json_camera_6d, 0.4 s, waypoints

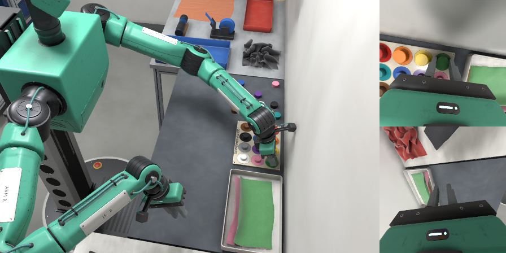R -30 253 1031, 42 65 63, -89 16 43, 20. L 307 118 1307, 34 67 66, -18 74 -65, 31. Base. Camera 1092, 0 -66 -75
{"right": {"position": [-0.030, 0.253, 1.031], "rotation": [-0.174, 0.739, -0.651, -0.890, 0.165, 0.426], "gripper": 0.020}, "left": {"position": [0.307, 0.118, 1.307], "rotation": [0.923, -0.098, -0.373, -0.184, 0.738, -0.650], "gripper": 0.031}, "base": [0.000, 0.000, 0.000]}

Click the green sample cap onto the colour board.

{"right": {"position": [-0.030, 0.253, 1.031], "rotation": [-0.174, 0.739, -0.651, -0.890, 0.165, 0.425], "gripper": 0.020}, "left": {"position": [0.306, 0.126, 1.314], "rotation": [0.922, -0.099, -0.374, -0.184, 0.739, -0.649], "gripper": 0.025}, "base": [0.000, 0.000, 0.000]}
